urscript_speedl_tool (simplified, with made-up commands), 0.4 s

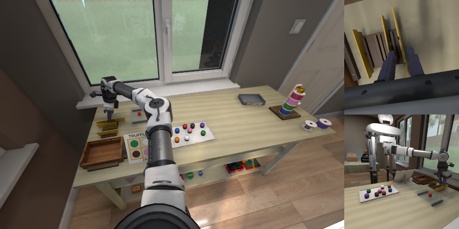R -374 546 575, -28 96 -7, -23 0 97, 24. Base. Camera 1371, 0 68 74, 100 0 0

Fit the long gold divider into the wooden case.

speedl(in_tool([-0.015, -0.002, 0.049, 0.00, 0.00, 0.00]), a=5)
rq_move(200)
set_base([0.000, 0.000, 0.000])
